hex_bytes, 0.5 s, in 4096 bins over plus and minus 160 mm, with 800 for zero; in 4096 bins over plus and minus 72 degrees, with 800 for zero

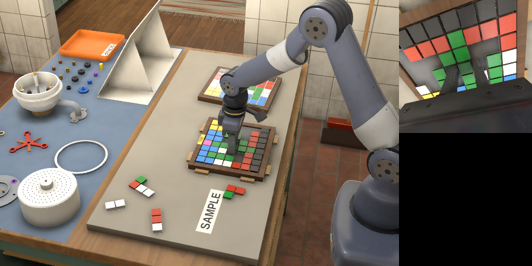R 101 984 1232, 1 100 0, -26 0 -97, 31. Base. Camera 1035, 0 61 80, 100 0 0

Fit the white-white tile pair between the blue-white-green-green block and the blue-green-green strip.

6E195F7058008007D1AA7800800800
